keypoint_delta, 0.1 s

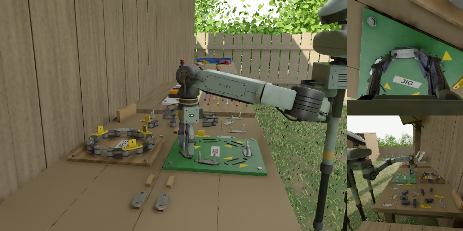R 49 370 1014, 0 100 0, -21 0 98, 69. Base. Camera 412, 0 25 97, 100 0 0

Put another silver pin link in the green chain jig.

R504475509499500495501500505 B500500500
